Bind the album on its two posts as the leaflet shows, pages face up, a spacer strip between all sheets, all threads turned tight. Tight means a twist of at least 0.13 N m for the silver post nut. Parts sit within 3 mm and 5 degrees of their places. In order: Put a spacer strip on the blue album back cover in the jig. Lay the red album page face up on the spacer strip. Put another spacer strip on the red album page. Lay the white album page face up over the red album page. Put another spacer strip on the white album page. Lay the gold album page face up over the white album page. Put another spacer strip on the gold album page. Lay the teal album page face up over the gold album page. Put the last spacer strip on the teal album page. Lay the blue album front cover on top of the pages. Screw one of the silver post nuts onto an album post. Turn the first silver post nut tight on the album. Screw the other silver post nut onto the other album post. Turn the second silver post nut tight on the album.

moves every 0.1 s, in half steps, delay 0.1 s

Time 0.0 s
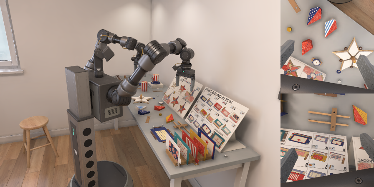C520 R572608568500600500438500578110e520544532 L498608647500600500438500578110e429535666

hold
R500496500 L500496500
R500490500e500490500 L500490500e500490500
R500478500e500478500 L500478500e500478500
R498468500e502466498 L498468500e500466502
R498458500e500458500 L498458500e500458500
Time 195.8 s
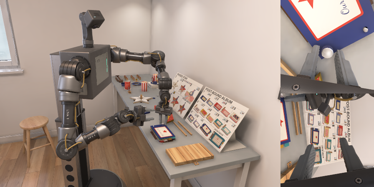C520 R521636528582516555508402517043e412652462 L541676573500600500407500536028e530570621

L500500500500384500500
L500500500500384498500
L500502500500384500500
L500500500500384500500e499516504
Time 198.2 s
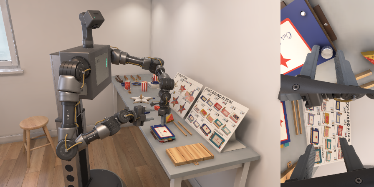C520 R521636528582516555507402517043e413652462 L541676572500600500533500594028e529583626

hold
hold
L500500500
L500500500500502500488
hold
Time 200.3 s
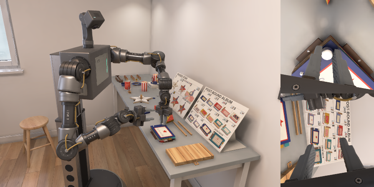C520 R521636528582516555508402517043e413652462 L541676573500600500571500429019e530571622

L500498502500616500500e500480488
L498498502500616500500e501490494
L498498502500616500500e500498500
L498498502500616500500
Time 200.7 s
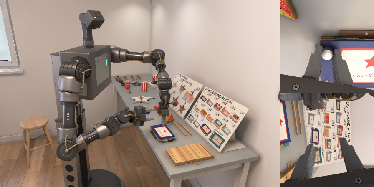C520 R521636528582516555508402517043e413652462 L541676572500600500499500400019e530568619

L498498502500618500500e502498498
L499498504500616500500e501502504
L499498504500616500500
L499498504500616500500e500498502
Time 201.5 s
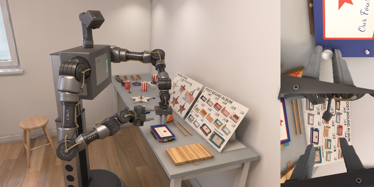C520 R521636528582516555508402517043e413652462 L540676572500600500400500501019e530567619

L501498506500616500500e501500504
L501498506502616500500
L503498504502618500500
L503498504502616500500
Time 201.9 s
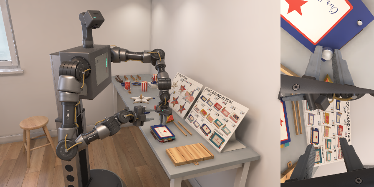C520 R521636528582516555508402517043e412652462 L540676572500600500431500572019e530567619

L503498504500610498500
L503498504500572498500
hold
L503498504502506500500
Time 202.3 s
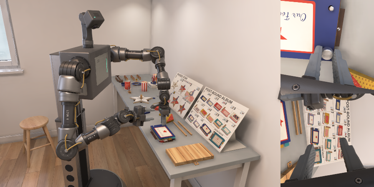C520 R521636528582516555508402517043e412652462 L540676572500600499485501599019e530563615

hold
hold
L500500500500500500500
hold
hold
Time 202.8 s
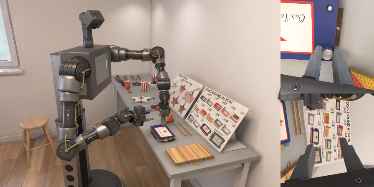C520 R521636528582516555508402517043e413652462 L540676572500600500487500599019e530562615

hold
L500500500500498500510
L500500500500498500509
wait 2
L500500502500484500500
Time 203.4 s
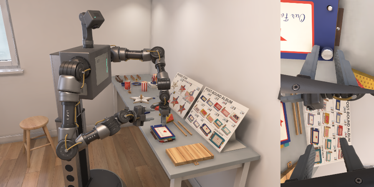C520 R521636528582516555508402517043e413652462 L540676572500600500486500599028e530562615

L500498502500442500500
L503498504500404500500
L502498502500386500500
L500500500500386500500
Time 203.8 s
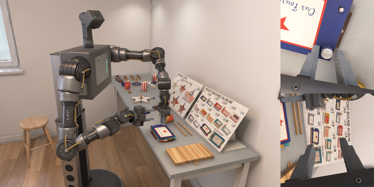C520 R521636528582516555508402517043e413652462 L541676573500600500454500589028e530565617

L500500500500384500500
L500500500500384500500
L500500500502384500500
L500500500502384500500
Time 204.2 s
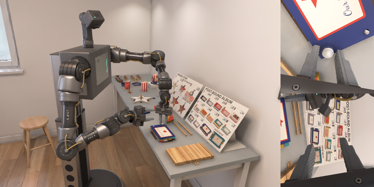C520 R521636528582516555508402517043e412652462 L541676573500600500405500530028e530571622

L498500500500384500500
L500500500500382498500
L500500500500384500500e498524509
L500500500500384500500
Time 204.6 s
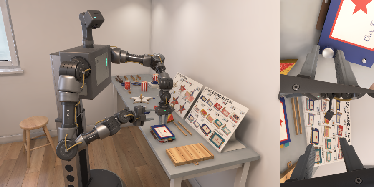C520 R521636528582516555508402517043e413652462 L541676573500600500412500453028e530577624

L500500500500382500500
L498502500500384500500
L500500500500384500500
L500500500500384500500e500506498
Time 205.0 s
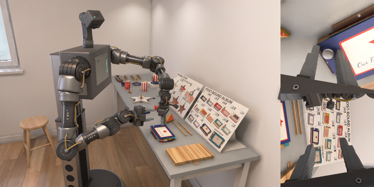C520 R521636528582516555508402517043e412652462 L541676573500600500471500404028e529582626

L500500500500384500500
L500500498500384500500e502492498
L498500500500384500500
L500498500502382500500e501492496
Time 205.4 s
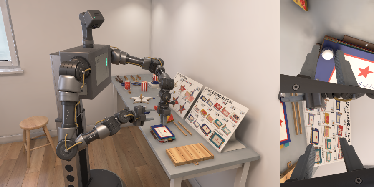C520 R521636528582516555508402517043e412652462 L541676573500600500547500412028e529583627

L500500500500384500500e500498500
L500500500500384500500e502490498
L500500500500382500500
L500498500500384500500e500500500
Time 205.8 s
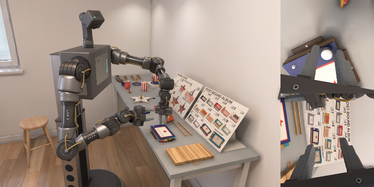C520 R521636528582516555508402517043e413652462 L541676573500600500596500472028e529583627

L500500500500384500500e500504498
L500500500500384500500e501496496
L500500500500384500500e500500500
L500498500500384500500
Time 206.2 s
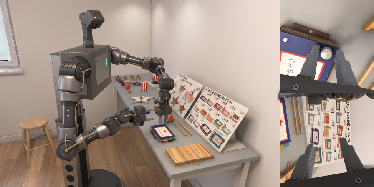C520 R521636528582516555508402517043e412652462 L541676573500600500587500549028e529583626

L500498500500382500500
L500500500500400500500e495520505
L498502500500440500500
hold
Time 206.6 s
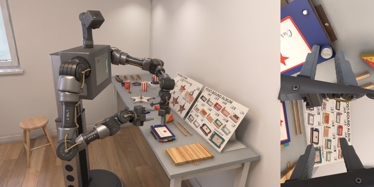C520 R521636528582516555508402517043e413652462 L541676573500600500530500595028e528586627

hold
hold
L500500500500500500488
hold
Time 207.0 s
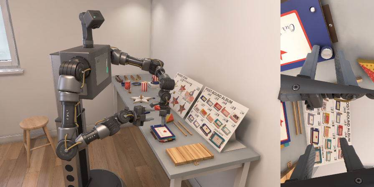C520 R521636528582516555508402517043e412652462 L541676573500600500521500598028e528586627

hold
hold
L500500502500516500500
L500500502500558500496
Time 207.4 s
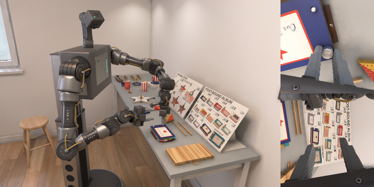C520 R521636528582516555508402517043e412652462 L541676572500600500521500598019e528586627

L500500502500594500500
L500500502500614500500e507468493
L500498502500618500500
L501498504500620500500
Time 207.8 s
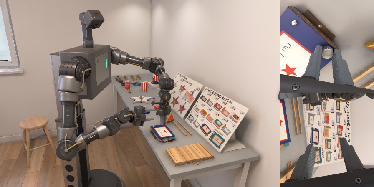C520 R521636528582516555508402517043e412652462 L541676572500600500573500568019e529583627

L501498504502618500500
L501498504502616500500
L500498502502616498500e503468485
L502498502500616498500
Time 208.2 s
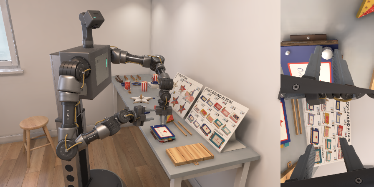C520 R521636528582516555507402517043e412652462 L540676573500600500600500495019e530578625

L500498502500616500500
L500498502500618500500
L500498502502616500500e500466482
L500498502502616500500
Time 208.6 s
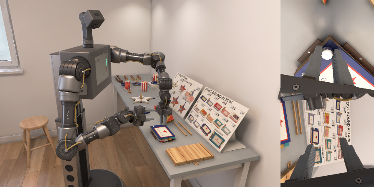C520 R521636528582516555508402517043e412652462 L541676573500600500566500425019e530573622

L500498502500616500500
L498498502500616500500e498482492
L498498502500618500500e501494496
L498498502500618500500e500496498
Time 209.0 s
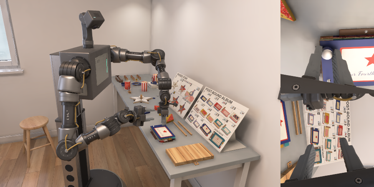C520 R521636528582516555508402517043e413652462 L541676572500600500494500400019e530568619

L498498502500618500500e502498498
L499498504500616500500e502494498
L499498504502616500500e500502500
L499498504502616500500
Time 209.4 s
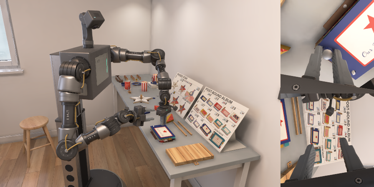C520 R521636528582516555508402517043e413652462 L541676572500600500424500435019e530567619

L501498504500616500500e500500502
L501498504500618500500e501502504
L501498504500616500500e501502504
Re502502500 L501498504502616500500e500502502
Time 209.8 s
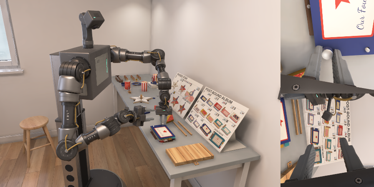C520 R521636528582516555508402517043e413652462 L540676572500600499400500508019e530567619

L501498504502616500500
L501498504502618500500
L503498504500618500500
L503498504500616500500
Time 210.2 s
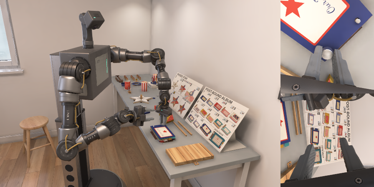C520 R521636528582516555508402517043e413653462 L540676572500600500436500576019e530566618

L503498504500600498500
L503498504502560498500
hold
hold
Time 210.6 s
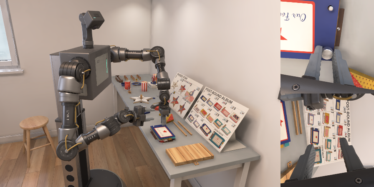C520 R521636528582516555508402517043e413653462 L540676572500600500486500599019e529562614

hold
L503498504500500500510
L503500504500492500509
L503500504502454498500
L500500500502410500500
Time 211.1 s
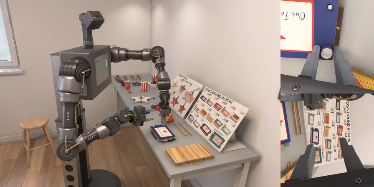C520 R521636528582516555508402517043e413653462 L541676573500600500483500598028e529562614

L500500500500384500500
L500500500500380500500
L500500500500380498500
L500500500500378498500
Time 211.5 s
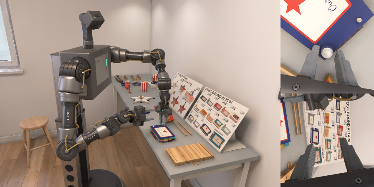C520 R521636528582516555508402517043e413653462 L541676573500600500420500560028e530567618

L500500500500378500500
L498500500500378500500
L500500500500380500500
L500500500500380500500
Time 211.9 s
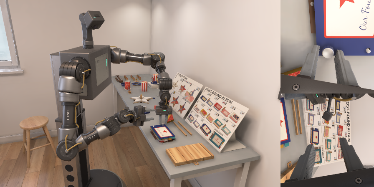C520 R521636528582516555508402517043e413653462 L541676573500600500402500482028e530573622

L500500500500380500500
L500500500500380500500e497524507
L498502500500380500500
L500500500500380498500
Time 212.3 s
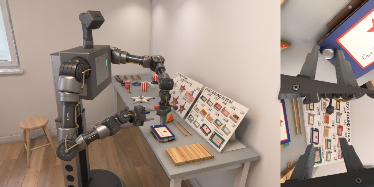C520 R521636528582516555508402517043e413652462 L541676573500600500446500416028e530579625

L500500500500380500500
L500500500500380500500e498508502
L500500500500380500500
L500500498500380500500e501494496
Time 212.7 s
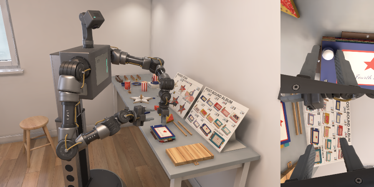C520 R521636528582516555508402517043e412652462 L541677573500600500525500403028e529583627

L500500500500380500500
L500500500500382500500e501494496
L498500500500380500500
L500498500500378500500e502492498
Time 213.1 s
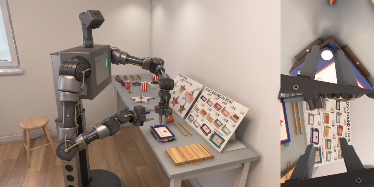C520 R521636528582516555508402517043e412652462 L541677573500600500588500452028e529583627

L498500500500380500500
L500500500500380500500e502492498
L500500500500378500500
L502498500500386500500e501494496
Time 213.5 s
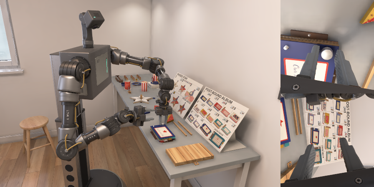C520 R521636528582516555508402517043e412652462 L541677573501600500595499531028e529583627

L500500500500424500500e501494496
L500500500500468500500
L498500500
hold
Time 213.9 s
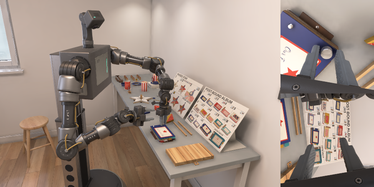C520 R521636528582516555508402517043e412652462 L541677572501600500573499568028e529582626

hold
L500500502500500500472
hold
hold
hold
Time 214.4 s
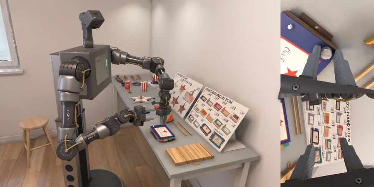C520 R521636528582516555508402517043e412652462 L540677573500600500573500568019e529582626

hold
hold
L502500502500522500500
L502500502500562500500
L502500502500596500500e504472491
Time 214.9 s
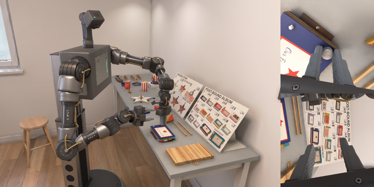C520 R521636528582516555508402517043e412652462 L540677573500600500576500565018e529582626

L502500502500612500500
L502500502500612500500
L500498502500612500500
L500498502500612500500
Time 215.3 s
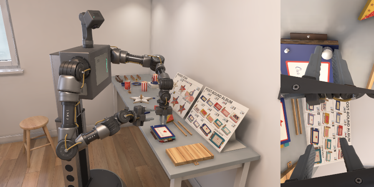C520 R520636528582516555507402517043e412652462 L540677573500600500600500502018e530577625

L500498502502612500500e502470481
L500498502502614498500
L500498502500612498500e502466481
L500498502500614500500
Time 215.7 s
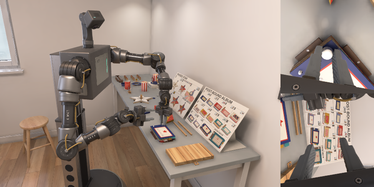C520 R521636528582516555508402517043e413652462 L541677573500600500575500434018e530572622

L500498502500612500500
L500498502500614500500e500488492
Re502500500 L500498502502612500500e499494496
L500498502500610500500e500496498
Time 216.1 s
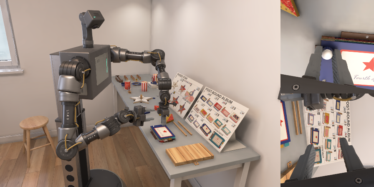C520 R521636528582516555508402517043e412652462 L541677572500600500508500400018e530568619

L500498502500612500500e500500500
L501498504500612500500e502500500
L501498504500612498500e503504504
L501498504500596498500
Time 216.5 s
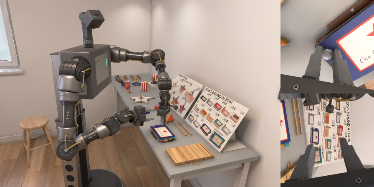C520 R521636528582516555508402517043e412652463 L541677572500600500437500422018e530568619

L501498504500570500500
L501498504502548500500e499496496
L501498504502538500500e500506502
L501498504502536500500
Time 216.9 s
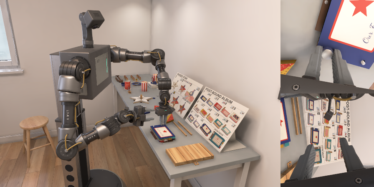C520 R521636528582516555508402517043e412652462 L541677572500600499407500464018e530567618

L501498504500534500500
L501498504500534500500
L501498504502536500500e500498498
L501498504502536500500e500506502
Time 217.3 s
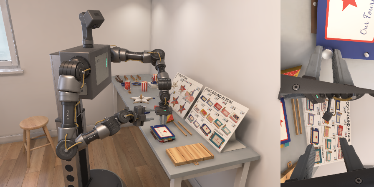C520 R521636528582516555508402517043e412652462 L540677572500600499401500487018e530567619

L501498504502536500500
L501498504500536500500
L501498504500536498500
L501498504500536498500
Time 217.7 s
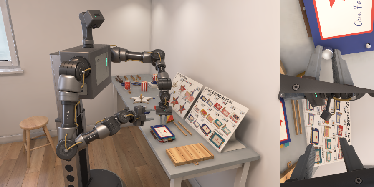C520 R521636528582516555508402517043e412652463 L540677572500600500401500511018e530567619

L501498504502536500500e500498498
L501498504502530500500e501508504
L501498504502522500500
L501498504500516500500
